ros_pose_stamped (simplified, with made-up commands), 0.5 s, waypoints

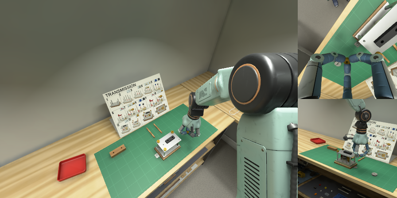R 449 -64 99, 0 0 -100, 76 65 0, 11, tips 0 -14 132, 11 6 132, -11 7 132. Base. Camera 57 201 725, 75 -8 -66, -11 -99 0
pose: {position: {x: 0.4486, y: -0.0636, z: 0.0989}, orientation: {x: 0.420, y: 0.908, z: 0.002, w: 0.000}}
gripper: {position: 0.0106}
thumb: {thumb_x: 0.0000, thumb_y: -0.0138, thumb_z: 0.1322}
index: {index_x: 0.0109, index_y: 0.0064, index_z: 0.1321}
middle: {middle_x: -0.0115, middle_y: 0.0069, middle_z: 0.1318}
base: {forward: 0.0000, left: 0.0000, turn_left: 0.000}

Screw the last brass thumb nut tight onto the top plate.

pose: {position: {x: 0.4213, y: -0.0110, z: 0.1015}, orientation: {x: 0.024, y: 1.000, z: 0.000, w: -0.001}}
gripper: {position: 0.0000}
thumb: {thumb_x: 0.0000, thumb_y: -0.0099, thumb_z: 0.1301}
index: {index_x: 0.0053, index_y: 0.0030, index_z: 0.1286}
middle: {middle_x: -0.0057, middle_y: 0.0034, middle_z: 0.1279}
base: {forward: 0.0000, left: 0.0001, turn_left: 0.000}
